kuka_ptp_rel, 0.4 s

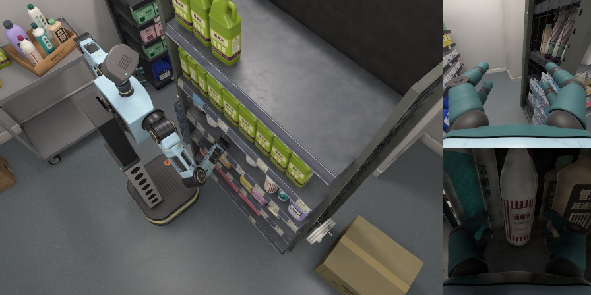R joints -5 47 -31 98 74 25 57, 542 -253 95, 97 25 0, 25 -97 0, 89, tips 19 -53 131, 19 52 131, -19 53 131, -19 -53 131. L joints -7 92 -85 111 70 85 72, 267 365 106, 94 -34 0, -34 -94 0, 89, tips 18 52 131, 19 -52 131, -19 -52 131, -19 52 131. Torso joints 733. Base. Camera -178 -1009 1655, 28 38 -88, 77 -64 -3

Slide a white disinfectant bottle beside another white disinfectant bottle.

R: PTP_REL {A1 10.59, A2 -5.77, A3 -3.61, A4 -9.50, A5 -2.74, A6 -3.43, A7 2.47}
R: GRIP(89.6)
L: GRIP(88.0)
